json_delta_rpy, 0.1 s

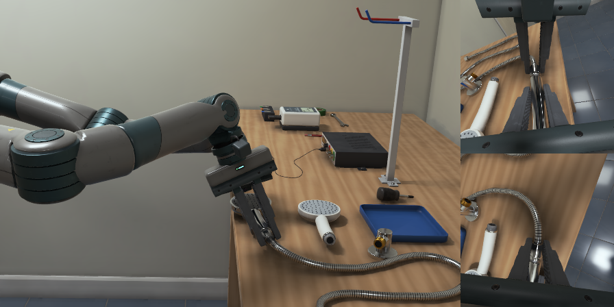R 773 -402 32, 40 -16 -90, -92 -3 -40, 21. L 775 -333 25, 15 -86 -49, -96 -1 -28, 25. Camera 495 -1458 529, 18 94 -29, 98 -17 4

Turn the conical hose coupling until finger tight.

{"right": {"position": {"x": 0.3, "y": 0.0, "z": -0.1}, "rotation": {"roll": 0.3, "pitch": 5.0, "yaw": -0.8}, "grip": 0.00}, "left": {"position": {"x": 0.0, "y": 0.1, "z": 0.0}, "grip": 0.00}}
